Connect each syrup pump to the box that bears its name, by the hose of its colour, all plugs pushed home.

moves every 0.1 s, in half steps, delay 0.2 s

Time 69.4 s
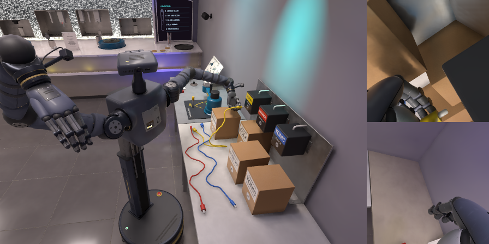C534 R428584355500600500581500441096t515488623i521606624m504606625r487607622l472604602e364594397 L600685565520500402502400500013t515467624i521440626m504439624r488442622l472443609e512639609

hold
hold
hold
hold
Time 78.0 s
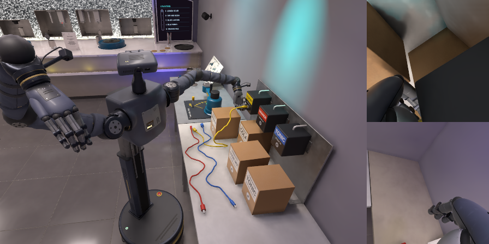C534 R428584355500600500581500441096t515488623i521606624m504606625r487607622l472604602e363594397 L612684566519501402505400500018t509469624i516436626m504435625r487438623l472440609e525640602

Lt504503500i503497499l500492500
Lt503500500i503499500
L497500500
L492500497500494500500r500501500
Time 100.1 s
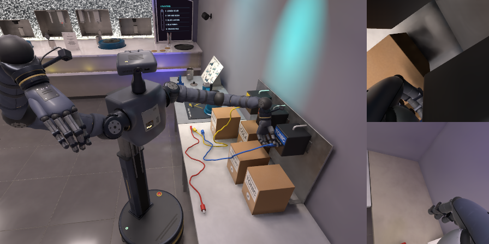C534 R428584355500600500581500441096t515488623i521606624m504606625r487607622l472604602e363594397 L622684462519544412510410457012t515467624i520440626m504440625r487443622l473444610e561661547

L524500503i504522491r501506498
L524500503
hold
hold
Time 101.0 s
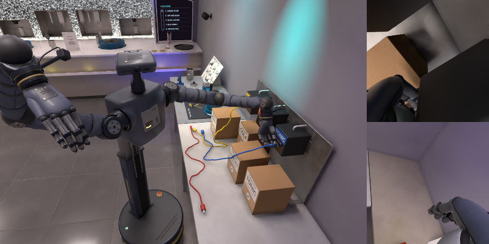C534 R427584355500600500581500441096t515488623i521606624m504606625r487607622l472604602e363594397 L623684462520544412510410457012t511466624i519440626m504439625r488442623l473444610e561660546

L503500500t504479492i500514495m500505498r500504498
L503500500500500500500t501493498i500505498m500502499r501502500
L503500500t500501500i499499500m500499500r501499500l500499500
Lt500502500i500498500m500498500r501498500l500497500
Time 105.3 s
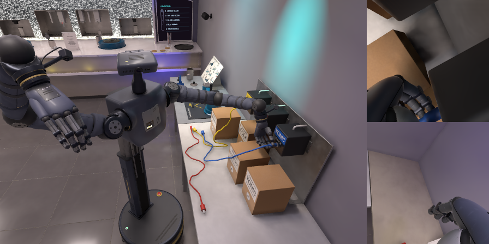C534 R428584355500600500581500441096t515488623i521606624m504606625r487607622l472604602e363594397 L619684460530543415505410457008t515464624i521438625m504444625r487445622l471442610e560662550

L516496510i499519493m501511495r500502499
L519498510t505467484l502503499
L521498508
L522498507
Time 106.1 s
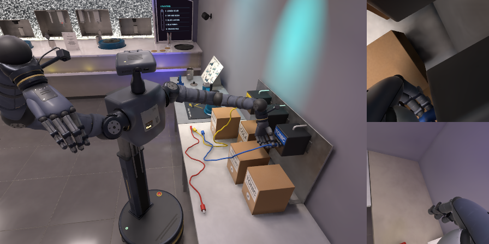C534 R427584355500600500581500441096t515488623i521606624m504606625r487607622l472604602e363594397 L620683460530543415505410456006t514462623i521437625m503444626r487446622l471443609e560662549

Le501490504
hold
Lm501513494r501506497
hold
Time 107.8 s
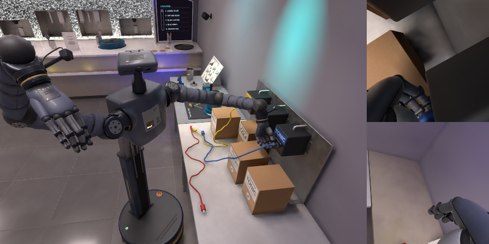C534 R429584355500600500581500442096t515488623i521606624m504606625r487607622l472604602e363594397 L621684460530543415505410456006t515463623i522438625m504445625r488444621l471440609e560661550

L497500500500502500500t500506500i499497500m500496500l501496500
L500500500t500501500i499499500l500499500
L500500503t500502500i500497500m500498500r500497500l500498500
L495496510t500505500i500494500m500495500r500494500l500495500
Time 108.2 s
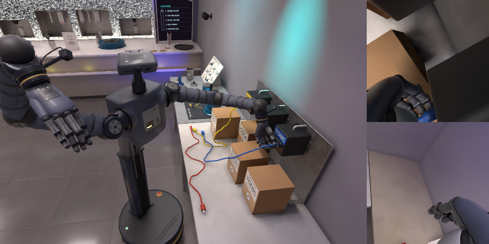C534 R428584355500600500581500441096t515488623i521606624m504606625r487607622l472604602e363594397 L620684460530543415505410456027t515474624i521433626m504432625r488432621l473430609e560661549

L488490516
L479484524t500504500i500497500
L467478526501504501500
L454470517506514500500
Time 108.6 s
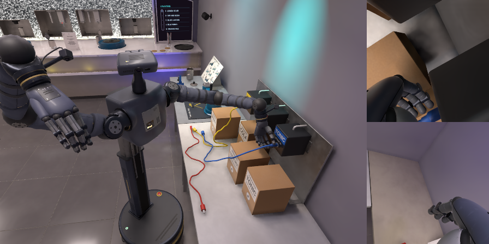C534 R428584355500600500581500441096t515488623i521606624m504606625r487607622l472604602e363594397 L619683461529543415505410456035t515478624i521428625m504428625r488427621l473426609e559661552

L442462504510524499500t500503500i500497500m500496500r500497500l499496500
L439460485514532498500
L442464468517540498500t500503500m500497500
L449468457519544497500
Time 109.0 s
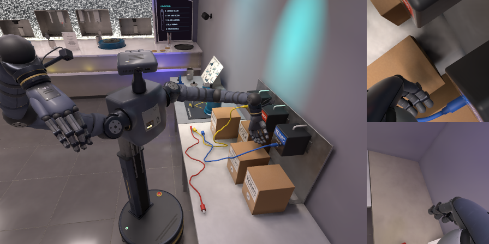C534 R428584355500600500581500441096t515488623i521606624m504606625r487607622l472604602e363594397 L609677465521546414501412453038t515480624i521426625m504426625r488426621l473424609e559659557

L456470456519544494500
L457470455517542493500
L459470454516542491500e512472444
L460472455515542490500e510466445
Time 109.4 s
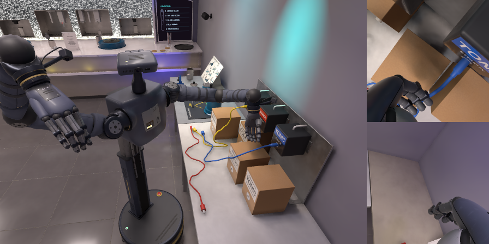C534 R428584355500600500581500441096t515488623i521606624m504606625r487607622l472604602e363594397 L596670457497558418482419444044t515483624i521424626m504423625r488423621l472421609e562655547

L460472452513542488500e506470447
L462474451513542488500e505460448
L462474451514544485500e503452452
L462474451512542484500e498448456
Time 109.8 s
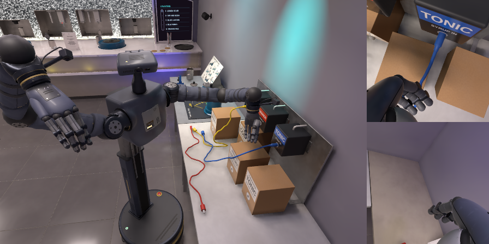C534 R428584355500600500581500441096t515488623i521606624m504606625r487607622l472604602e363594397 L587664448477568430458428444044t515483624i521424626m504423625r488423621l472421609e564648535

L461474449510542484500e496456456
L462474451507542483500e494464454
L460474452505542482500
L461474449504542480500
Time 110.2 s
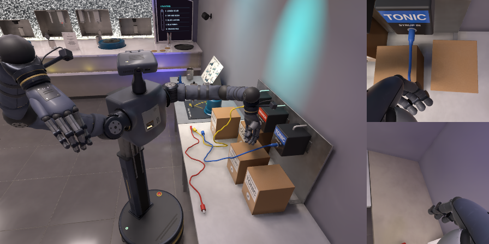C534 R428584355500600500581500441096t515488623i521606624m504606625r487607622l472604602e364594397 L578659437465577446434439456044t515483624i521424626m504424625r488423621l472421609e564638525

L462476451504540480500
L466478458502534485500
L472484469501528489500
L480488478499520490500
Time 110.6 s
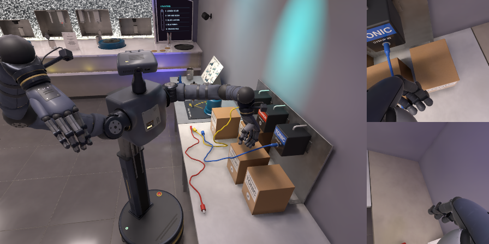C534 R428584355500600500581500441096t515488623i521606624m504606625r487607622l472604602e363594397 L570654427462584462415452478044t515483624i521424626m504423625r488423621l472421609e562632514

L487492485499514493500
L493496493
hold
hold
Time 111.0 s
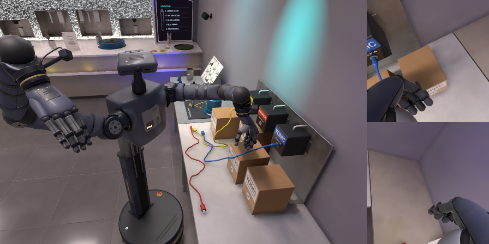C534 R428584355500600500581500441096t515488623i521606624m504606625r487607622l472604602e364594397 L565651422463587468409458492044t515483624i521424626m504424625r488423621l472421609e561630510

B499500501
B492500509
B479500524
L498496507 B465499540
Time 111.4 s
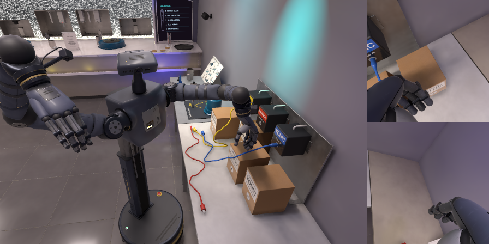C534 R429584355500600500581500442096t515488623i521606624m504606625r487607622l472604602e363594397 L565651422463587468409458492044t515483624i521424626m504424625r488423621l472421609e560630510

R492494515 L493492514499500499500 B453498553
B445497562
R492496509 L492494509 B442497565
B443497564
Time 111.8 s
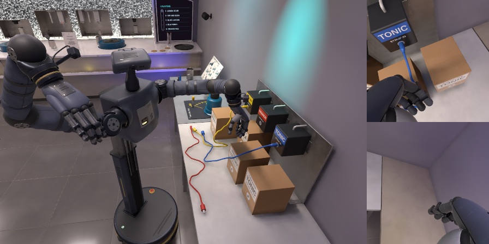C534 R434585364500600500588501453096t515488623i521606624m504606625r487607622l472604602e364594397 L560651449467587464411458480044t515483624i521424626m504423625r488423621l472421609e547630531

B449497558
B458498548
B470499532
L506504495 B485500516
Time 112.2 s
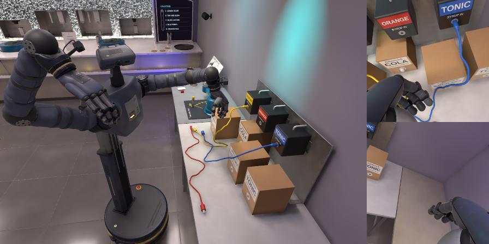C534 R437584379500600500596500471096t515488623i521606624m504606625r487607622l472604602e363594398 L546650486475587458416459464044t515483624i521424626m504423625r488423621l472421609e517630565

R506502495 B497500508
L509506492 B501500514
B501500527
R503500503 L503500503 B500500540
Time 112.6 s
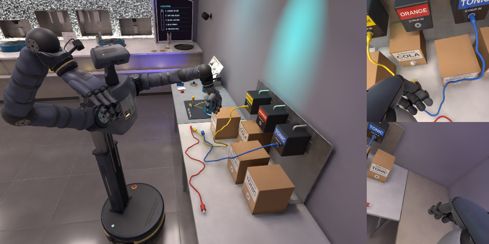C534 R438584383500600500597500475096t515488623i521606624m504606625r487607622l472604602e363594398 L541651494477587457418459460044t515483624i521424626m504424625r488423621l472421609e506630574

B500500550
R496494511 L496496511 B500500558
B500500565
B500500571
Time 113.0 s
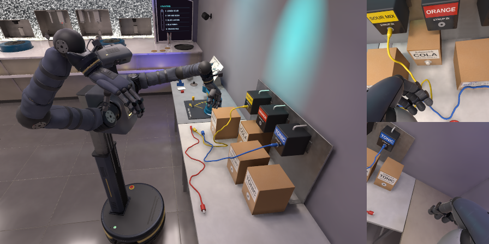C534 R455584389500600500599500488096t515488623i521606624m504606625r487607622l472604602e376594395 L543651513483587455424459450044t515483624i521424626m504424625r488423621l472421609e499630586

B500500576
R501500501 B500500578
B500500577
B500500575
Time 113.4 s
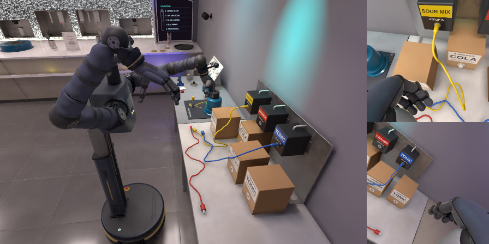C534 R482585405500600500600500509096t515488623i521606624m504606625r487607622l472604602e402594394 L541651546493587452437459435044t515483624i521424626m504423625r488423621l472421609e482630607

B500500571
B500500565
R499502496 B500500557
B500500548
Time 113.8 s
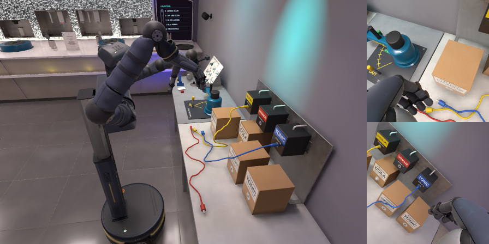C534 R504584429500600500595500531096t515488623i521606624m504606625r487607622l472604602e429594400 L531651578504587451453459422044t515483624i521424626m504423625r488423621l472421609e459630624

B500500538
B500500526
R499500496 L500500497 B501500514
R499500493 L502500493
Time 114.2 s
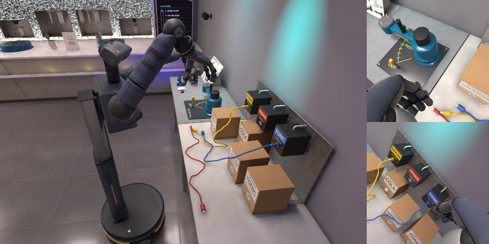C534 R515584445500600500590500544096t515488623i521606624m504606625r487607622l472604602e446594406 L521651596510587452464459417044t515483624i521424626m504423625r488423621l472421609e442630633

hold
hold
L499498501
hold
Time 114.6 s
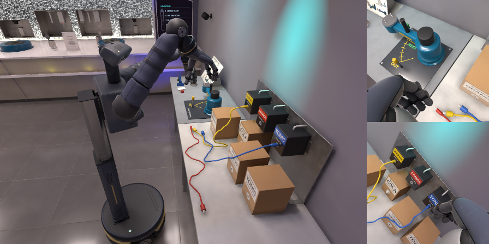C534 R517584446500600500589500545096t515488623i521606624m504606625r487607622l472604602e449594408 L520651597511587452465459416044t515483624i521424626m504424625r488423621l472421609e440630634

hold
hold
hold
hold
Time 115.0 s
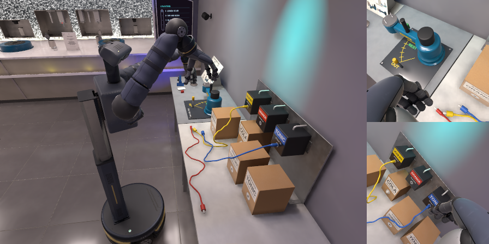C534 R516584446500600500589500545096t515488623i521606624m504606625r487607622l472604602e449594408 L520651598511587452465459416044t515483624i521424626m504424625r488423621l472421609e440630634

Rr500499500
Ri501500500m501500500r500480501l501492504
Ri502500500m502500500r501448487l503463506
Rr502437457l507439486
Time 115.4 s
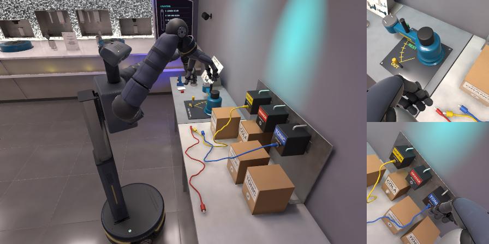C534 R516584445500600500589500545096t515488623i521606624m504606625r487606622l472604602e449594408 L520651597511587453465459416044t515483624i521424626m504424625r488423621l472421609e440630634

Ri502500500r502456447l507445457
Rr502484459l505472452
Rr501498486l501496471
Rr500500498l500501491
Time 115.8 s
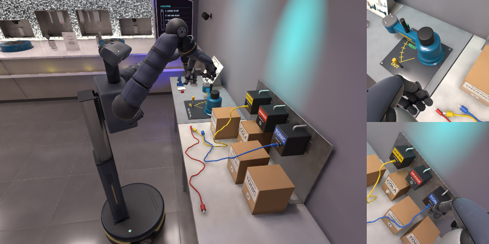C534 R516584446500600500589500545096t515488623i523605624m506606625r489540576l480539578e449594408 L520651597511587453465459416044t515483624i521424626m504424625r488423621l472421609e440630634

Rr500500498l500500498
R501502501r500501496l500500498
R506506500506504500500
R513512499511506501500
R520518498518510500500
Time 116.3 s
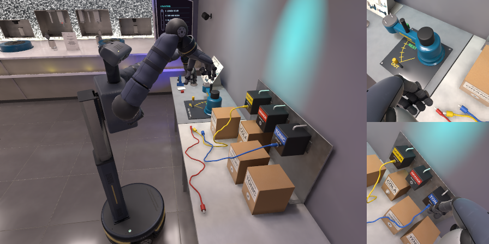C534 R516584446500600500589500545096t515488623i524605624m506606625r490540568l479539560e449594408 L520651597511587452465459416044t515483624i521424626m504424625r488423621l472421609e440630634

R525524502524512500500e505530482
R531530505528514502500e507536481
R536534511535516504500e513546478
R543538521541518504500e518554478
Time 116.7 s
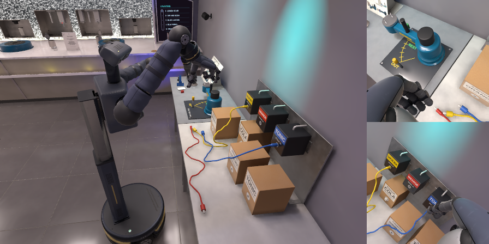C534 R520588446500599513592495538096t515488623i524605624m506606625r490540566l479539559e450599405 L520651597511587452465459416044t515483624i521424626m504423625r488423621l472421609e440630634

R546540531546518507500e524560479
R548540543552518510500e529566482
R549540558554516513500e536570487
R545536575560512516500
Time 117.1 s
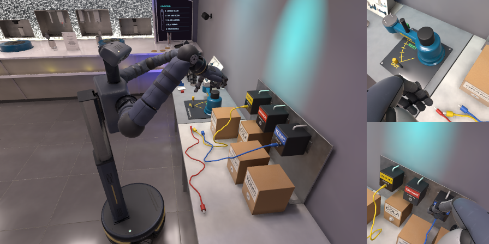C534 R529596452499591542597490524096t515488623i524605624m506606625r490540566l479539559e454610400 L520651597511587452465459416044t515483624i521424626m504423625r488423621l472421609e440630634

R541532592561510521500
R535542594552506529500e555570508
R526562584535504533500e553562512
R520580573516502536500e547550517
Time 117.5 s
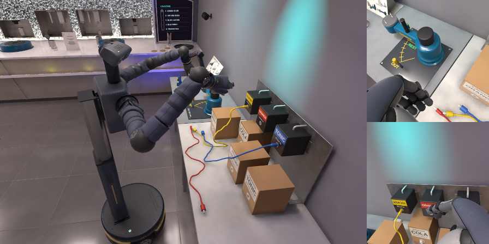C534 R539603469495564577599495510096t515488623i524605624m506606625r490540566l479539559e464626398 L520651597511587453465459416044t515483624i521424626m504423625r488423621l472421609e440630634

R513588569502502536500e545538521
R504592571495502537500e547532526
R498588576489500533500e549526529 Le497496500
R492586582487500530500e550518533 Le497498500
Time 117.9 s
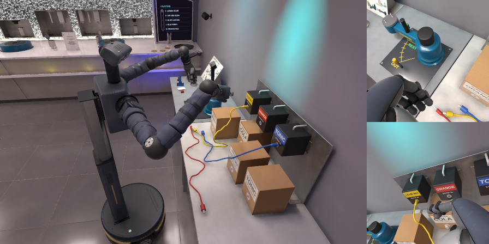C534 R543619486482549586597520509096t515488623i524605624m506606625r490540566l479539559e475637402 L520651597511587453465459416044t515483624i521424626m504424625r488423621l472421609e440630634

R485580588483500529500e554512537
R478578586479500524500e553502541 Le501504499
R474572582476502521500e548494543 Le500506500
R470566575474504515500e547488544 Le500506500
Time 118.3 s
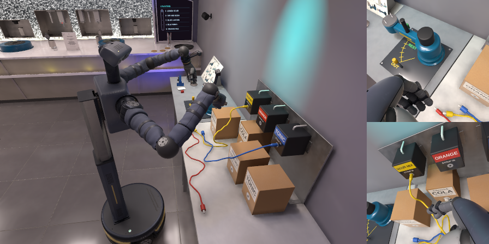C534 R541637504470550581590544506096t515488623i524605624m506606625r490540566l479539559e486642410 L520651597511587453465459416044t515483624i521424626m504423625r488423621l472421609e440629634

R469562568472504511500e543480545 Le500500500
R471558558471504507500e538474543
R473552548470506502500e534468542
R475548538472508498500e529462541
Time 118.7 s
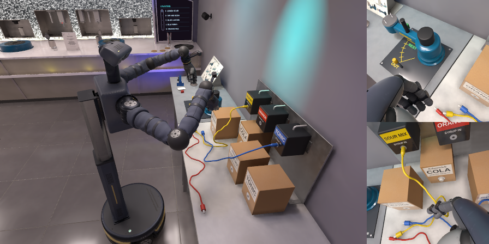C534 R534653520465561571584554494096t515488623i524605624m506606625r490540566l479539559e496639419 L520651597511587453465459416044t515483624i521424626m504424625r488423621l472421609e440630634

R478542530471510494500e526460541
R482538519471510491500e522460540
R488534511474510488500e516460536
R494528502477510489500e511456533
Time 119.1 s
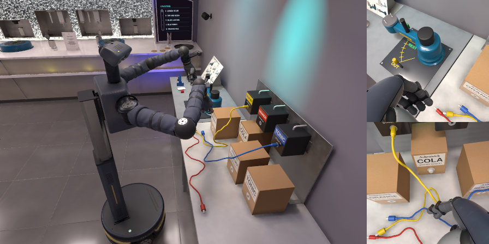C534 R529664528469576558583551478096t515488623i524605624m506606625r490540566l479539559e503631429 L520651597511587453465459416044t515483624i521424626m504424625r488423621l472421609e440630634

R497522497478512487500e508456533
R499518493480512486500e504458529
R502514490482510486500e501462523
R504508489485508486500e499466520
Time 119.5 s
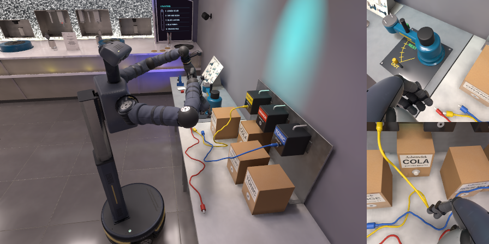C534 R528671528481587545585538463096t515488623i524605624m506606625r490540566l479539559e505622436 L520651597511587453465459416044t515483624i521424626m504423625r488423621l472421609e440630634

R505506488487508488500e499470520
R505504488488508489500e499476517
R505502490491506490500e499482511
R503502492493504493500e498484507
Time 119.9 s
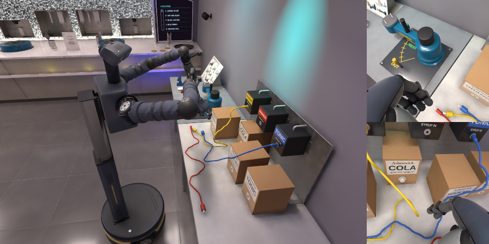C534 R529673526493593536585524453096t515488623i524605624m506606625r490540566l479539559e505615440 L520651597511587452465459416044t515483624i521424626m504424625r488423621l472421609e440630634

Re497486505
hold
hold
R501502501t500501500i500499500m500499500
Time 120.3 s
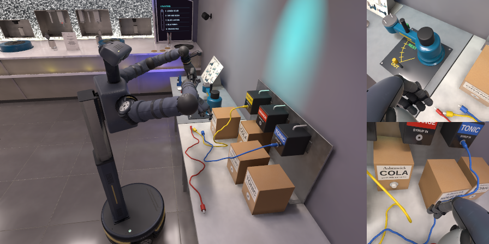C534 R531674524499595531584517449096t515488623i524605624m506606625r490540566l479539559e505611442 L520651597511587452465459416044t515483624i521424626m504424625r488423621l472421609e440630634

R505518517500494497500t500509501i500488501m500491500
R508536536500488494500t500512501i500485501m500488500
R511558555499482493500t500514501i500487500m500488500
R516572569501476492500t500511500i500488500m500488500
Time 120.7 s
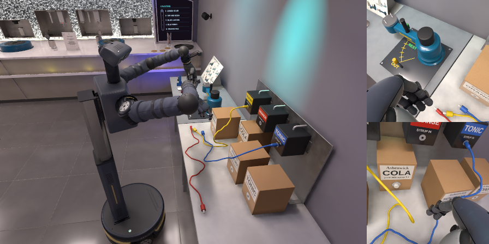C534 R531676526500595531586516452092t515493624i524598625m506601625r490540566l479539559e505611444 L520651597511587453465459416044t515483624i521424626m504423625r488423621l472421609e440630634

R518578575503474492500t500511500i500488500m500488500
R517580573503476492500t500513500i500494500m500488500e526534563
R514580570503476492500t500506500i500495500m500490500e523538565
R514580570503476492500t500504500i500497500m500495500e520546562
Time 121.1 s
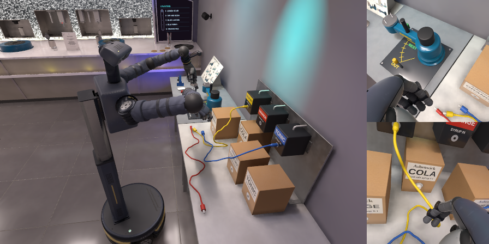C534 R534692541499595531594511467062t515508624i524582625m506586625r490540566l479539559e511617456 L520651598511587453465459416044t515483624i521424626m504424625r488423621l472421609e440630634

R516582569505476490500t500503500m500497500e516550560
R517584568505476490500t500506500i500497500m500497500e512554559
R516586566505476493500t500502500i500499500m500499500e508558557
R515588562505478493500t500505499i500497499m500497499e505566554
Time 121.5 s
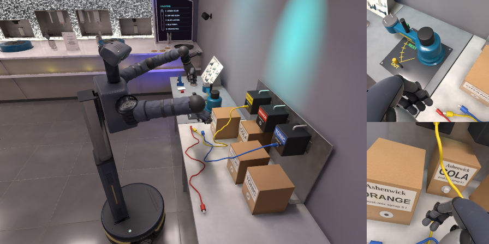C534 R538710556499594533599506485050t515514624i524578625m506579625r490540566l479539559e516627470 L520651597511587453465459416044t515483624i521424626m504423625r488423621l472421609e440630634

R513590557505480493500t500499500i500501500m500501500e501568552
R512588553505482493500i500501500e495570552
R509580540504486496500e493564541
R508564527504492496500e491550529
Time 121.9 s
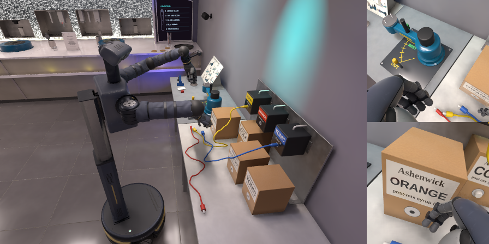C534 R541729570498594535600502502044t515518624i524577625m506577625r490540566l479539559e517640482 L520651597511587453465459416044t515483624i521424626m504424625r488423621l472421609e440630634

R505550514503496497500
R502536506
R501518501
hold
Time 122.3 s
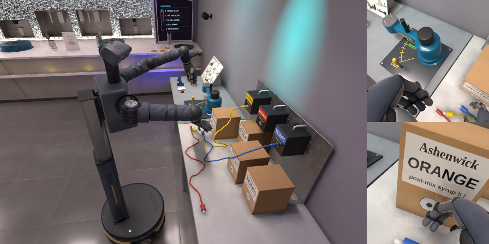C534 R542742575497593537600500508047t515516624i524578625m506578625r490540566l479539559e515651489 L520651598511587452465459416044t515483624i521424626m504423625r488423621l472421609e440630634

hold
R501502504t500504500i500496500m500496500
R499506508500498500500t500505500i500495500m500495500
R499510511t500505500
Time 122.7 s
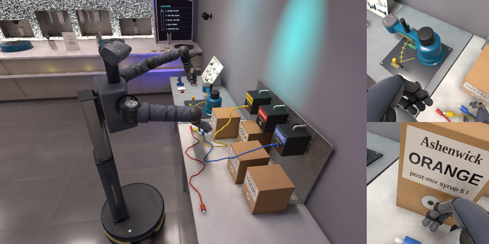C534 R542744575497593537600500507047t515516624i524578625m506578625r490540566l479539559e514653490 L520651597511587452465459416044t515483624i521424626m504423625r488423621l472421609e440630634

R501514513t500504500i500495500m501495500
R501516510t500501500i500499500m501499500
R500518506t500506499i500497500m500497499
R498520504t500502500m500498500
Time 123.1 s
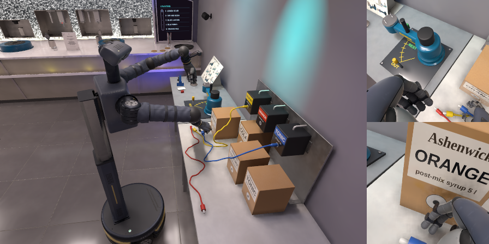C534 R542747578497593537600500508035t515522624i524572625m506572625r490540566l479539559e514655492 L520651598511587453465459416044t515483624i521424626m504423625r488423621l472421609e440630634

R500520503t500507499i499496500m500496499r500500499
R500516500t500499500i500499500m500499500r500500501
R500512500t500506499i500497499m500498499r500500499
R500508500t500498501i500501500m500501501r500500501e498516494
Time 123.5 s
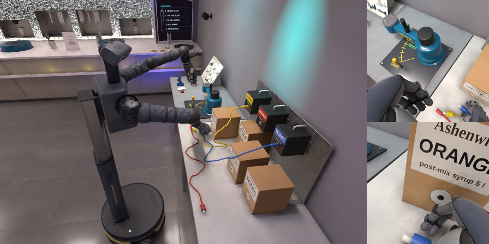C534 R542751579497593537600500508028t515526624i523569625m507569625r490540566l479539559e512659494 L520651597511587453465459416044t515483624i521424626m504423625r488423621l472421609e440630634

R500506500e498516491
hold
hold
Rt500505500i500497500m500496500
